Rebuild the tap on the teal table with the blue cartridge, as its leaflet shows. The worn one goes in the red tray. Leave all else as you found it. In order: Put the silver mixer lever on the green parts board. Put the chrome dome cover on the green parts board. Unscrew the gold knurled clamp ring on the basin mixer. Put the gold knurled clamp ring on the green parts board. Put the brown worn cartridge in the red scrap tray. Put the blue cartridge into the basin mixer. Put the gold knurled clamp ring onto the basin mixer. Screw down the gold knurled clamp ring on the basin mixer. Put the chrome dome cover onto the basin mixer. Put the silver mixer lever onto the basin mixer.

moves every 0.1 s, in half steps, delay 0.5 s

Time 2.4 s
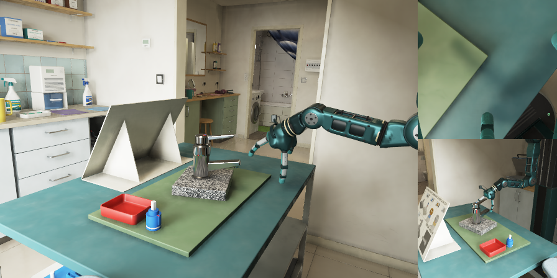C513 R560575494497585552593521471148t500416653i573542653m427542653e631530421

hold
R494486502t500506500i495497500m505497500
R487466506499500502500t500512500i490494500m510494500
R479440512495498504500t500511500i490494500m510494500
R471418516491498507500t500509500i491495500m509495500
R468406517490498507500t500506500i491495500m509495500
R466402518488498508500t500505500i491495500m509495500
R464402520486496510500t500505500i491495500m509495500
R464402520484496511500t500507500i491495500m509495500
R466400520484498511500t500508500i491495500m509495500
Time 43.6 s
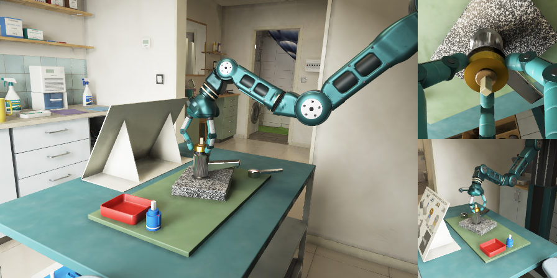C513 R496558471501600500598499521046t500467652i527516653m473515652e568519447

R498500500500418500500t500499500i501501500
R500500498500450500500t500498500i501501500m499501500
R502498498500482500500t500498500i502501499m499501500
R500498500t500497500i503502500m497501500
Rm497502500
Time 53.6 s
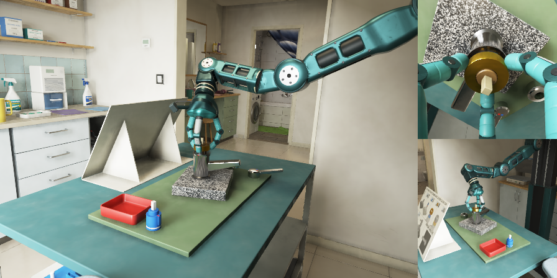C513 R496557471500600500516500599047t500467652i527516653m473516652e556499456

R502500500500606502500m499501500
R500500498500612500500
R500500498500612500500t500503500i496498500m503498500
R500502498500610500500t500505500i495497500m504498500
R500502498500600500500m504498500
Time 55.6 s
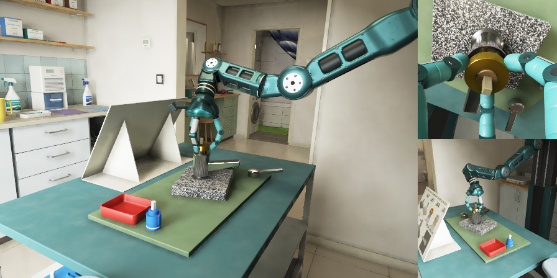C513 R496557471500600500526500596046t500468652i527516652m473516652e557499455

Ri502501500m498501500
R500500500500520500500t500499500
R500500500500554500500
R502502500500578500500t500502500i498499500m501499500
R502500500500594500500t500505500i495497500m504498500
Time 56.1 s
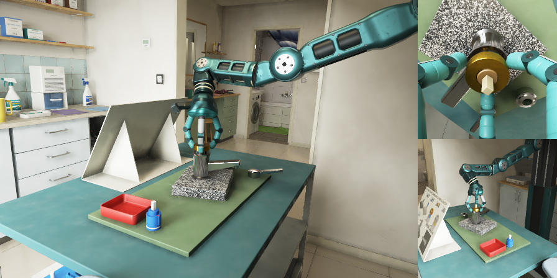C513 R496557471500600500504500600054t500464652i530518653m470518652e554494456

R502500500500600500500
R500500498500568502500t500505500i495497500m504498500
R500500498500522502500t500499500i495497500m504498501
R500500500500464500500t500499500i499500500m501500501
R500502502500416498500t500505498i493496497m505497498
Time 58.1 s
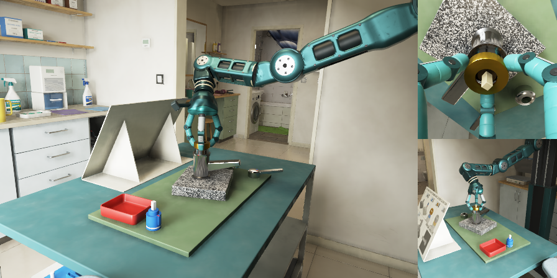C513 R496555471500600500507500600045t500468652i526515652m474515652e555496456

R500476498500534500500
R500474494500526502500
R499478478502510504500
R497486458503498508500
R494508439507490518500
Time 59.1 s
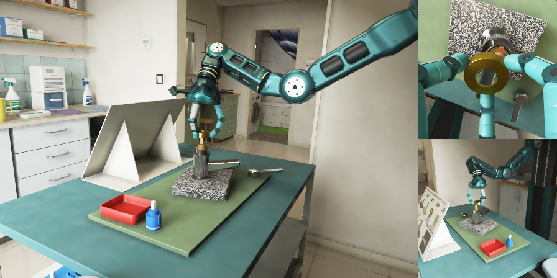C513 R495547463492600503543501590045t500468652i526515652m474515652e563512449

R491566429499476490500i483491493m515492494
R488564439498480474500
R488562445496484468500
R491562449496484468500
R495562460498486476500
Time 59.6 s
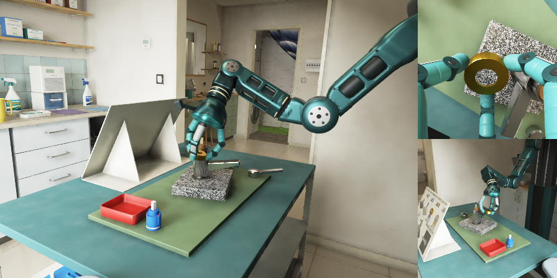C513 R493561443472596505525502597045t500468652i526515652m474515652e573526436

R496562470499490484500
R501552482499494492500
R502536494t500512496i486493495m512494496
R502520498t500504499i495497499m505498499
R500506500t500499500i501500500m499500500
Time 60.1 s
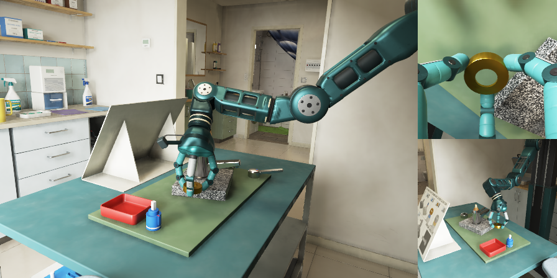C513 R491578428497600501510500600045t500468652i526515652m474515652e559515432

Rt500499500
Rt500499500i502501500m499501500
Rt500498500i502501500m498501500
Rt500495500i506503500m495503500
Rt500493500i508505500m493504500
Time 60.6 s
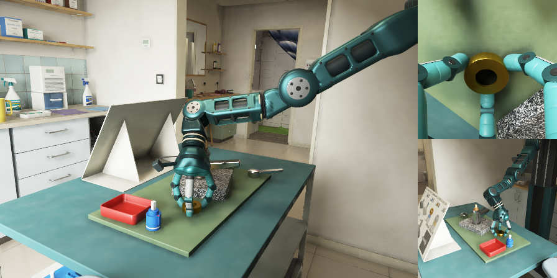C513 R491587426500600500507500600046t500467652i526515652m473516652e554508432

Rt500494500i508505500m493504500
Ri507504500m494503500
Rt500501500
Ri502501500m498501500
Rt500507499i492495499m508496499
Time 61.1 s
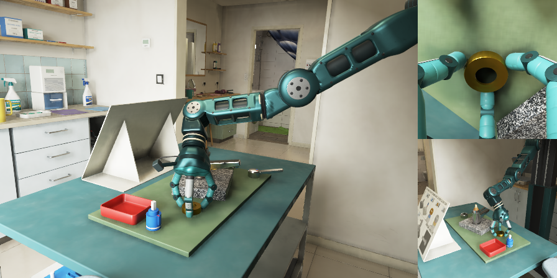C513 R491587426500600500507500600054t500463653i530517652m470517652e554508432

Rt500511497i484491496m515491496
Rt500513496i481489495m518489495
R500498500t500496501i504502502m495503502
R500480500t500493502i509505503m491505503
R500462502500502502500t500492502i510506502m490506502
R503448510501506508500t500497501i504502501m496502501
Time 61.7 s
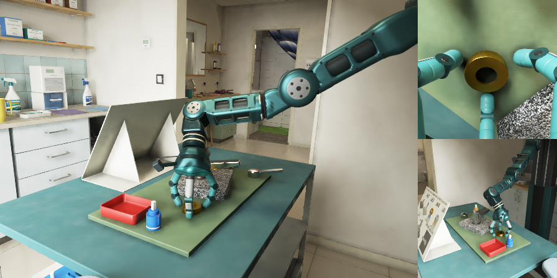C513 R491587426500600500507500600059t500463652i533519652m467519651e554508432

R507442520503508512500
R510440531505510516500t500505500i496498500m504498500
R511442541505514522500t500510500i491495500m509495500
R515446547504516526500t500513500i489493500m511494500
R519448551506516528500t500505499i495497499m505497499
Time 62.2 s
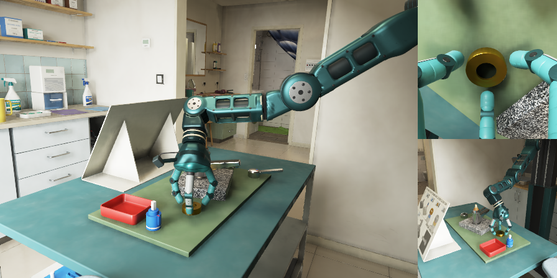C513 R491582426499600500508500600064t500460653i535520653m465520653e559514431

R518448555506518528500t500506498i493496497m507496497
R518446565505522522500t500503500i496498500m503498500
R517444573501522516500t500503499i496498499m504498499
R519442575498522506500t500507498i491495497m508495497
R517442575496522500500t500501501i500500501m501499501
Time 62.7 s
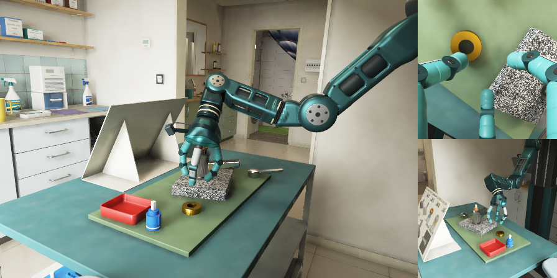C513 R494566436479598505520499598044t500471653i527515653m473515653e572527433

R515442571496518498500t500502500i497498500m502499500
R516446563496514500500t500497501i504502502m497502502
R513456549498510500500
R508470531500506500500t500498501
R503486512
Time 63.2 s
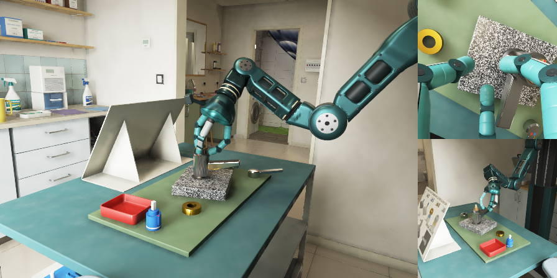C513 R498552453466593512537502593031t500476651i520512651m479512651e578529439

hold
R498500500
hold
R498502502
R492510503496500494500
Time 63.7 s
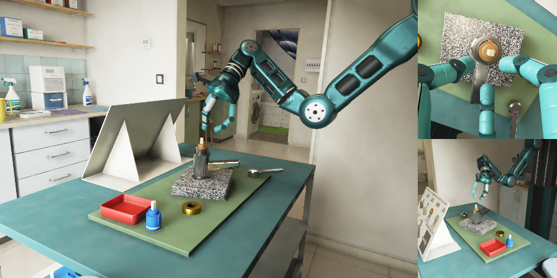C513 R502539468468594513548504588033t500475652i521512652m479512652e575524448

R486518505493500485500
R479522509491500477500
R477524509490500471500
R477526509488500469500
R484530507488500473500
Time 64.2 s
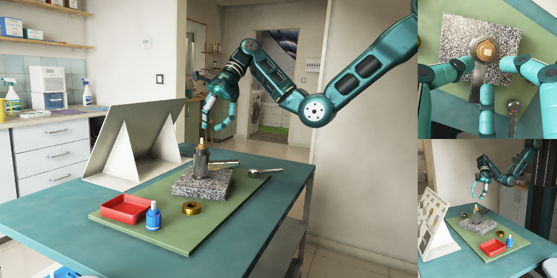C513 R501540468468594513548504588033t500475653i522513652m478512652e574523448

R490538503491500479500
R496542502495500488500t500504500i497498500m503499500
R500536500t500505500i496498500m504498500
R500526500500500500500t500505500i496498500
R500514500500500500500t500505500i496498500m504498500
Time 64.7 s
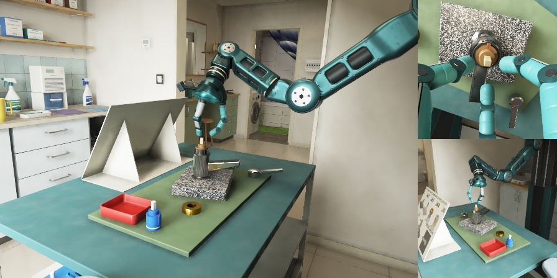C513 R497546470489599505549501587033t500475653i522513652m478512652e565513452

Rt500505500i496498500m504498500
Rt500505500i496498500m504498500
Rt500501499i495497500m504498500
Rt500505497i494497497m505497497
Rt500512495i487493493m513493493
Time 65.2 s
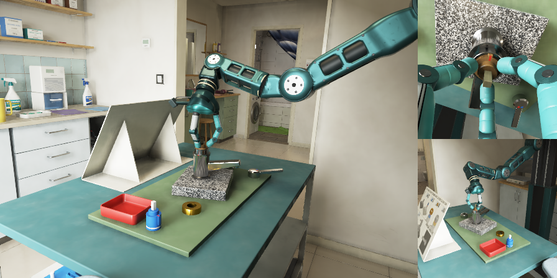C513 R496555470500600500548500588025t500480653i518511652m482511652e561507454

R500496500t500517492i481489488m520489488
R500474500t500517491i480488487m521488487
R498450498500502500500t500516492
R495438492500504502500i479488487
R485444477499506508500
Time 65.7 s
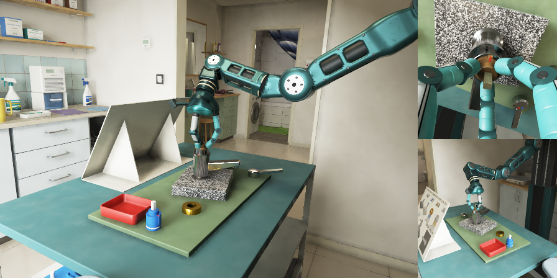C513 R496555470500600500549500587020t500482653i516509653m483510653e561507454

R469466454501508516500
R458492435503514522500
R454510431504516526500
R456518433502518530500
R458524435498518534500
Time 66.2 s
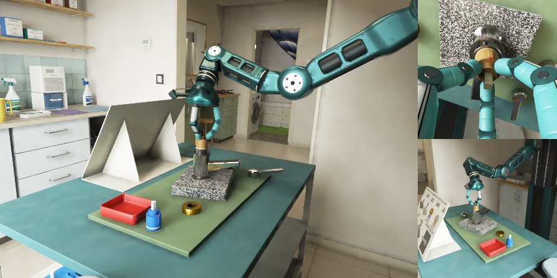C513 R495545469499600500550500586019t500483652i516509653m483510653e560506453

R456528435496520532500
R449534428491524521500
R443538420487524511500
R439544418486524499500
R439548420487524489500
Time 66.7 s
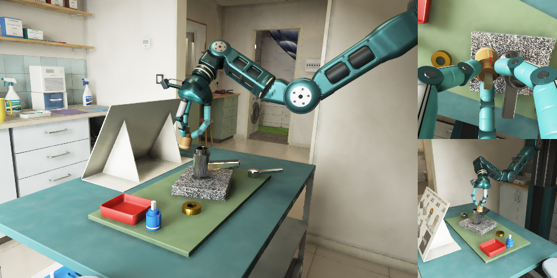C513 R483545453476597504561512579019t500483652i516509653m483510653e565518441

R441548424489522487500
R448546432493516489500
R461540453496510496500
R476530472498506500500
R491516487
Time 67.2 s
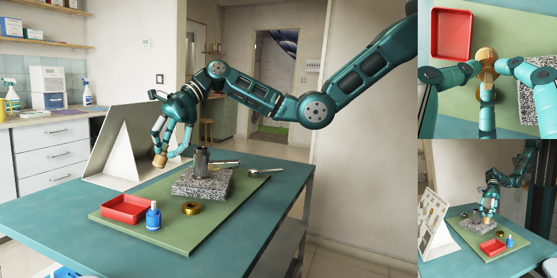C513 R470554434465594502573526564019t500483652i516509653m483510653e565521431

hold
hold
R500500502
hold
R500510504500504500500
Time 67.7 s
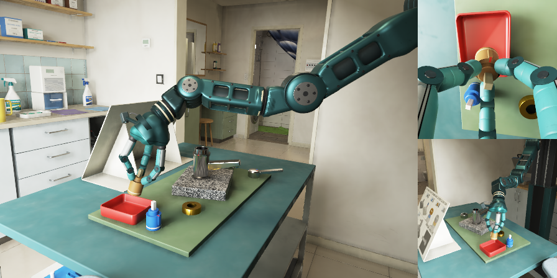C513 R458566419473596500582523552019t500483652i516509653m483510653e554510423

R501524510498508500500
R501534510498508500500
R495538508498506500500
R494534502
R498526502500502500500t500515493i481489489m519489489
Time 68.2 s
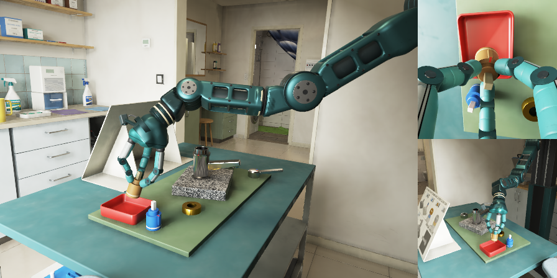C513 R458566419473596500582524552019t500483652i516509653m483510653e554510423

R500516500t500507497i491495496m509495496
Rt500499500i501500500m499500500
hold
Rt500498500i502501500m498501500
R500502500t500498500i502501500m498501500
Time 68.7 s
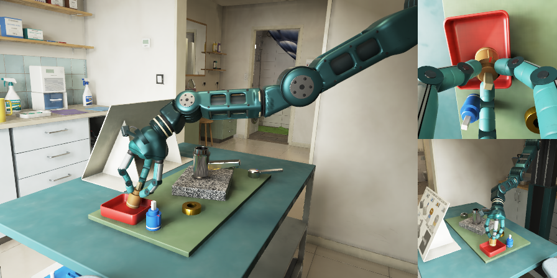C513 R457575421473596500585524547019t500483652i516509653m483510653e551506424

Rt500496500i504502500m496502500
Rt500492500i506503500m494503500
Rt500492500m496502500
Rt500496500
hold
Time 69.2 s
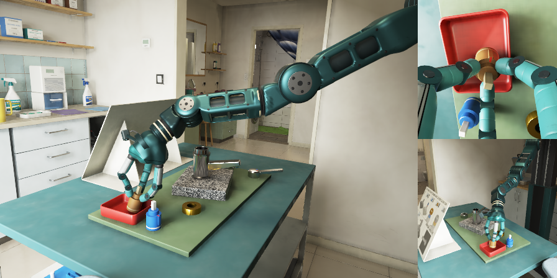C513 R457576421473596500585524546023t500481653i517510653m482510653e551505424

hold
R500476500500498502500
R502452496502494502500
R515436489504486504500
R528430478504478506500t500502500i498499500m501500500
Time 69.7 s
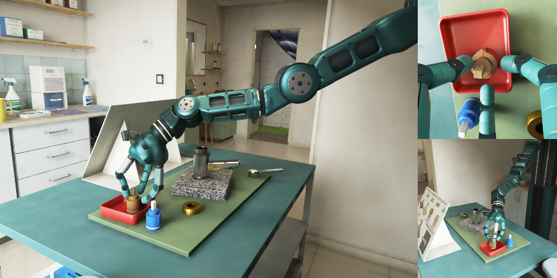C513 R457577421473596500585524546037t500473653i523514653m477513653e551505424

R540438467506470506500t500503499i495497498m504497498
R549448457508466507500t500501500i499499500m501500500
R557458450509466509500
R560462448507468509500
R549466455506474506500
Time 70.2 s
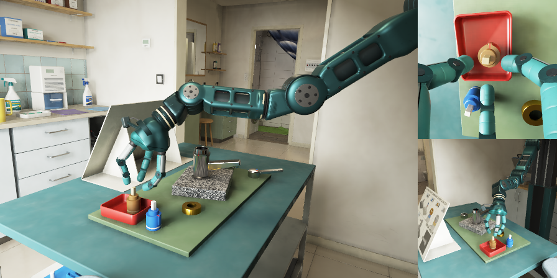C513 R459566419470595500581526553037t500473653i524514653m477513653e555512424

R536470466504482502500
R519484481
hold
R500502500
R500500500500500500500
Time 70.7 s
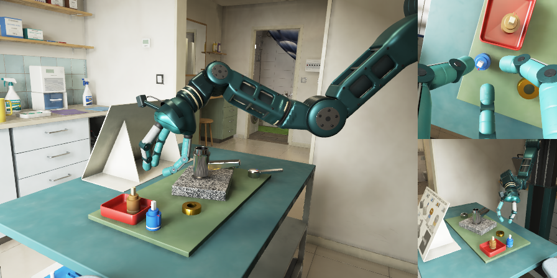C513 R474552406462593497558527577034t500474652i522513653m478513653e568525420

hold
hold
R500508500e500506500
R500524500e500522500
R500540500e500538500
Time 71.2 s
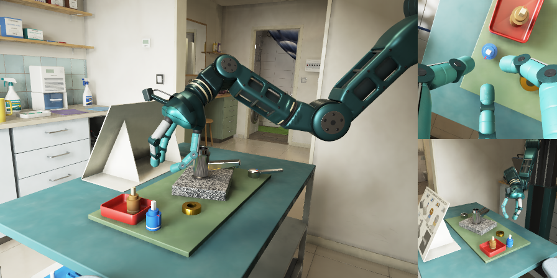C513 R477550404463593496556526579034t500474652i522513653m478513653e569526419

R500546500e500544500
R500544500e500542500
R500536500e498540500
R500520500e498526500
hold
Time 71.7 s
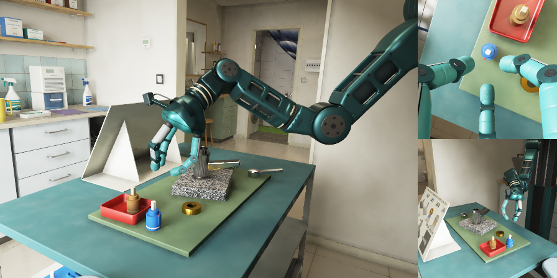C513 R477553404462593496556526579034t500474652i522513653m478513653e569528419

hold
hold
hold
R492510499501498492500
R484518499503498484500
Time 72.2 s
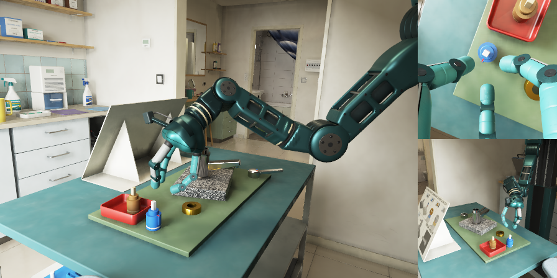C513 R477562404462593496556526579034t500474652i522513653m478513653e569538419

R478520497504498476500
R476522496504496470500
R476522496504496466500
R480526497504496468500
R488536497502498474500
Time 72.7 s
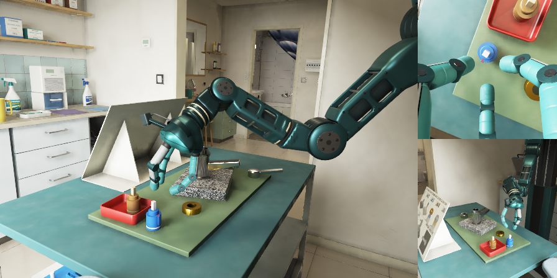C513 R475564404468595497556522580034t500474652i522513653m478513653e566535419

R496544500501498482500t500503500i497498500m503498500
R500540500501500490500t500505500i495497500m505497500
R500530500t500505500i495497500
R500518500t500505500i495497500m505497500
Rt500505500i495497500m505497500
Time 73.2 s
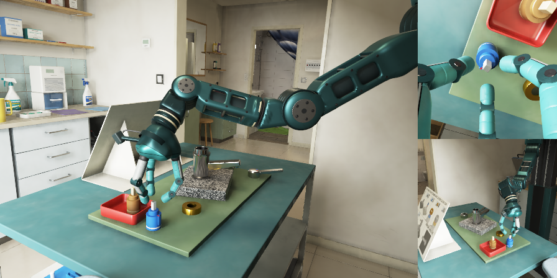C513 R470572403496600499557503582034t500474652i522513653m478513653e549515418

Rt500505500i495497500m505497500
Rt500500499i494496499m501499499
Rt500507497i491495495m509495495
Rt500513493i484491490m516490490
R502506500500504500500t500518491i479488486m523487486
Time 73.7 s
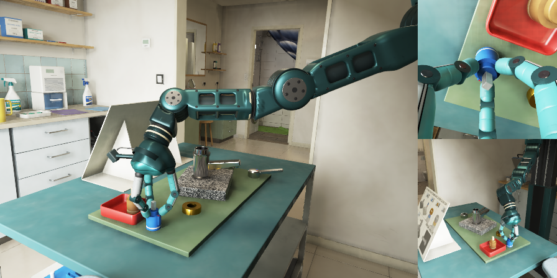C513 R470578403500600500557500582022t500481653i517510653m483510653e545509418

R502506500500530500500
R502506498500558500500t500516492
R502506498500574500500i478487486
R502506498500580500500t500514493i480489488m520488488
R502504498498560500500t500506497i491495495m509494495
Rt500499500i501500500m499500500
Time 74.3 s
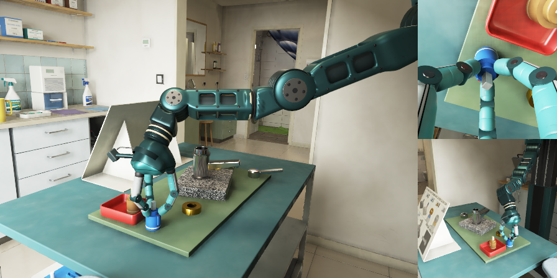C513 R470578403500600500561500580019t500483652i515509653m484509653e547512417

R500504500500506500500
Rt500499500i502501500m498501500
R502504500t500498500i502501500m498501500
Rt500496500i504502500m496502500
Rt500493500i507504500m494504500
